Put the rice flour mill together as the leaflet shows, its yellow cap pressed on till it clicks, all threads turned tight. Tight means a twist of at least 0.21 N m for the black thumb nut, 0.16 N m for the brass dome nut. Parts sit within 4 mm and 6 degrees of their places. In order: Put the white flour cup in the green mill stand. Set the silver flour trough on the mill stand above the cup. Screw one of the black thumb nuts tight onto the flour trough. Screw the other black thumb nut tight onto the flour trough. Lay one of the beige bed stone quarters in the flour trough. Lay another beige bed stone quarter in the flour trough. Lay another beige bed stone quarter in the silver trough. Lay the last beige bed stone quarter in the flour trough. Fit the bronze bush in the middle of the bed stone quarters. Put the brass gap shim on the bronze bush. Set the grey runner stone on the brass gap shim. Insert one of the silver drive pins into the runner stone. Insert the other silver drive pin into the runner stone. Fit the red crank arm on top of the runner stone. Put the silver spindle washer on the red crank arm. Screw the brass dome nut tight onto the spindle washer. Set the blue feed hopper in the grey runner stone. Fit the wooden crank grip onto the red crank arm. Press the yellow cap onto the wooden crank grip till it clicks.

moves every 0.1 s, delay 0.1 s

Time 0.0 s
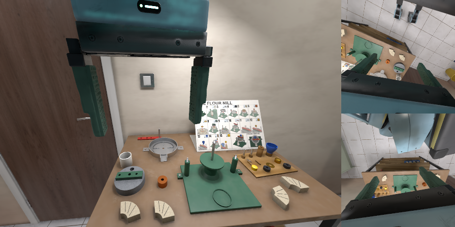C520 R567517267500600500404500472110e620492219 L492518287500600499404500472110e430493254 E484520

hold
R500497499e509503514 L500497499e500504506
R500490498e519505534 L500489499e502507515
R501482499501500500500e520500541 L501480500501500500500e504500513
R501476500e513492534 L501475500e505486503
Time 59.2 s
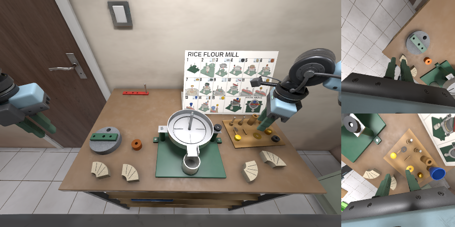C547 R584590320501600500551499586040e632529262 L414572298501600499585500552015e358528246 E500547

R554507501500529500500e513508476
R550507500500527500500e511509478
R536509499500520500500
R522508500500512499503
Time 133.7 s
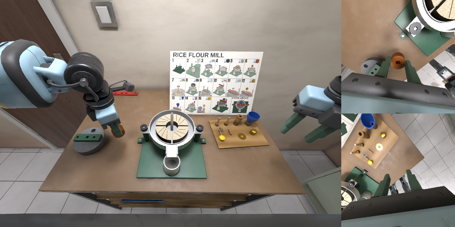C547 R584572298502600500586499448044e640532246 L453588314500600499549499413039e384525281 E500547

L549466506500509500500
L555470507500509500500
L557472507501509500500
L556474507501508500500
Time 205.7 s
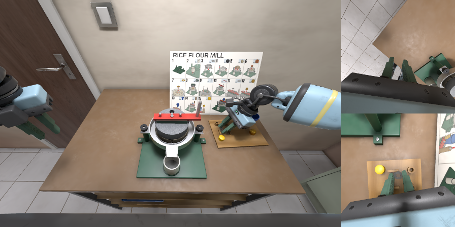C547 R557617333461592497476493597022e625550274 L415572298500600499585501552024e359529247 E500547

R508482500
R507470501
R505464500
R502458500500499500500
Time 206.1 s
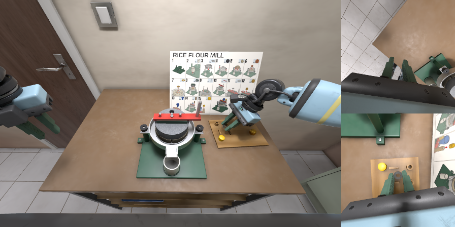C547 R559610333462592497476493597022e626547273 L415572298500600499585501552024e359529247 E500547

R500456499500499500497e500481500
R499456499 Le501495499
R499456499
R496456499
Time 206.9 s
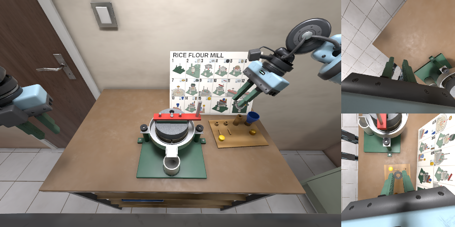C547 R556572333462592497476493597022e625533273 L415572298500600499585501552024e359528247 E500547

R460470490503487490500e470472522
R451477488504484488500e462473526
R445483487504484488500e457476526
R443486488504485489500e451477525
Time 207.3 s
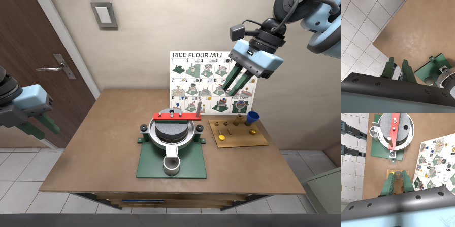C547 R540559328474596496460493591022e613522282 L415572298500600499585501552024e359528247 E500547

R443489488503485490500e446479523
R445492488503485489500e443479518
R447494488504485489500
R454506490504488491500
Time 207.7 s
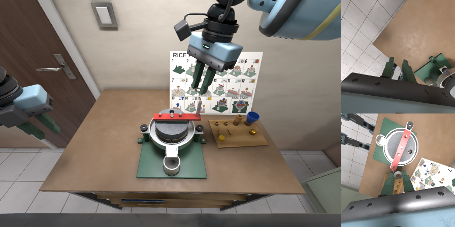C547 R515554323491600497439497579022e590513292 L415573298499600499585501552024e359528247 E500547

R465518492502492494500
R480526496501496498500
R491526499
R497519500
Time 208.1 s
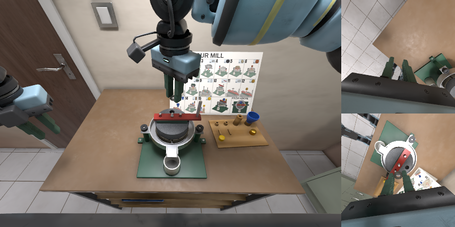C547 R500560319502600500429501570022e573512296 L415573298500600499585501552024e359528247 E500547

R499512499
R500505500500500500500
hold
hold
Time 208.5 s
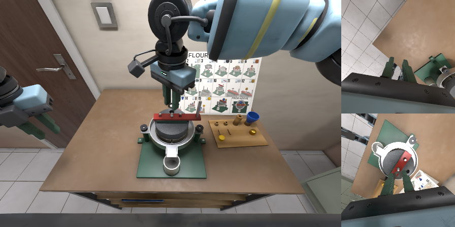C547 R499566319501600501429500570022e573515297 L415573298500600499585501552024e359528247 E500547

hold
hold
R500510500
R501519500
R501521501
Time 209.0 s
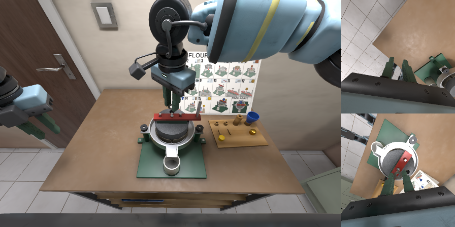C547 R499569319501600500429500570022e573516297 L415573298500600499585501552024e359528247 E500547

R500516501
R500509500
hold
hold
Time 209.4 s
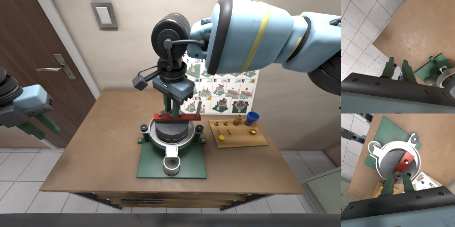C547 R499574319501600500429500570022e574519298 L415573298500600499585501552024e359528247 E500547

hold
R501501500
R501502500
R501503500
R500504500
R500505500
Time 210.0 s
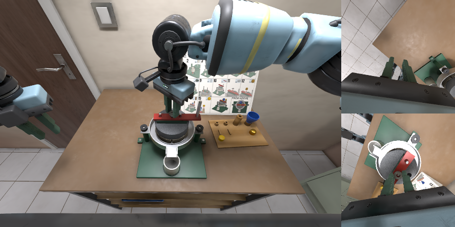C547 R499575319501600500429500570022e574520298 L415573298500600499585501552024e359528247 E500547

R500506500
R500505500
R500504500
hold
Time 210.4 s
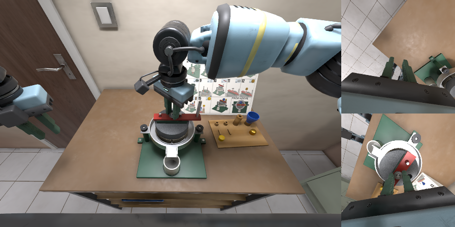C547 R499577319501600500429500570022e574521299 L415573298500600499585501552024e359528247 E500547

hold
R500501500
R500503500e499498499
hold
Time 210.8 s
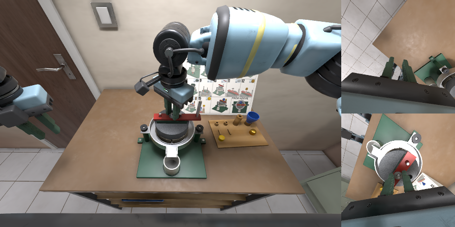C547 R499578319501600501429500570022e574521299 L415573298500600499585501552024e359528247 E500547

hold
hold
R499502500
R498502500
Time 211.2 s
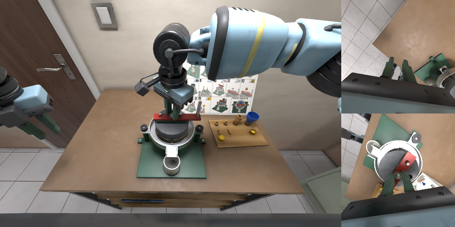C547 R499578320501600501429500570022e574520299 L415573298500600499585501552024e359528247 E500547

hold
hold
hold
R500501500500500500512
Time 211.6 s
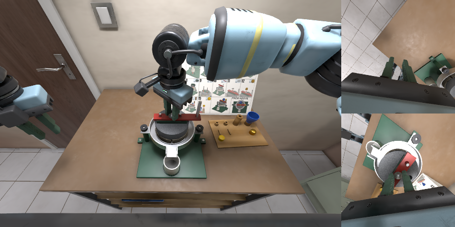C547 R499579320501600501429500570022e574521299 L415573298500600499585501552024e359528247 E500547

hold
hold
hold
hold
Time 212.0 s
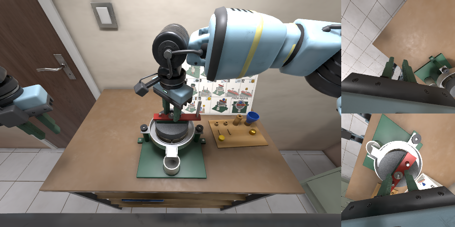C547 R499579319501600501429500570034e574521299 L415573298500600499585501552024e359528247 E500547

hold
R500491500
R500479500
R502466500
R505460500
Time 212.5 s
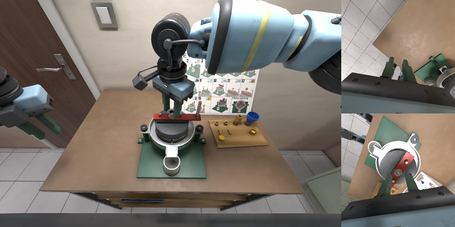C547 R499573319501600500429500570034e574519298 L415573298500600499585501552024e359528247 E500547

R514460501
R522466502499502500500
R527478503500510501500
R528490503500519500500e523491490
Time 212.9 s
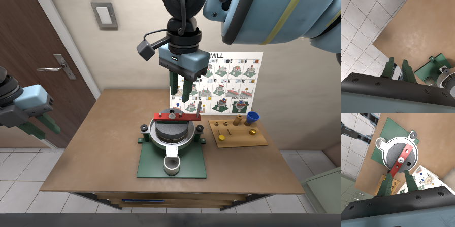C547 R506557320501600500431500572034e578512295 L415573298500600499585501552024e359528247 E500547

R528498503500527500500
R530503503500531500503
R537509504500533499500
R544514505500533499500
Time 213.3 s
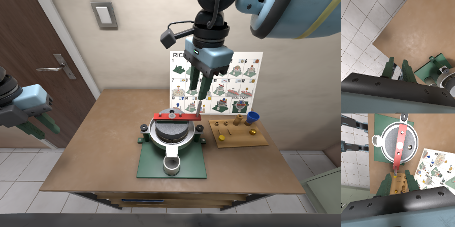C547 R519556322500600501466500594037e589510291 L415572298500600499585501552024e359528247 E500547

R548517505500533500500
R550518505500533500500e538507481
R550518506500533500500e535507480
R550518506500533500503e533510480
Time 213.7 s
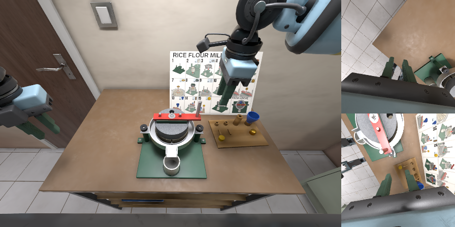C547 R540563324501600501516499599037e604513284 L415572298500600499585501552024e359528246 E500547

R550518505500533500500e531512480
R551518505500533500500e529512479
R550517506500533500500
R549518506500533499500
